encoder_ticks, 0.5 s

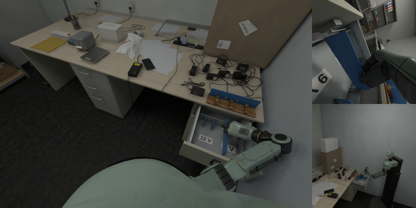R joints 84 36 63 56 -105 -132, 321 -562 121, 50 -26 -83, 63 76 15, 0, tips 20 46 148, 31 63 150, 8 65 150, -13 52 67. Torso joints 462. Base. Head -18 52. Camera 102 -24 858, 59 -19 -79, -31 -95 0
3009,2453,2761,2687,856,552,0,20,46,148,31,63,150,8,65,150,-13,52,67,462,0,0,2048,1843,2638

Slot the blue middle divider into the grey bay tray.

3013,2451,2764,2702,862,550,0,22,65,141,29,53,146,7,58,146,-13,52,67,462,0,0,2048,1843,2638
